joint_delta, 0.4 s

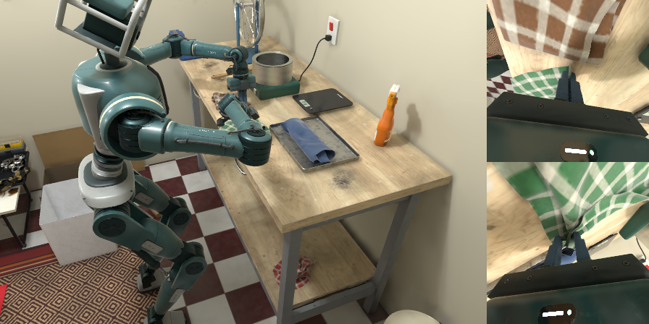R joints 84 29 -96 117 -138 69 -75, 483 -11 914, 60 26 -75, 1 94 34, 24. L joints 82 46 -83 93 -87 83 -43, 498 192 909, 0 -20 -98, 100 0 0, 2. Torso joints 360. Base. Camera 42 -1081 1647, 27 75 -61, 94 -34 -1

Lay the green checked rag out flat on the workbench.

R500500500500500500500491 L500500500500500500500501
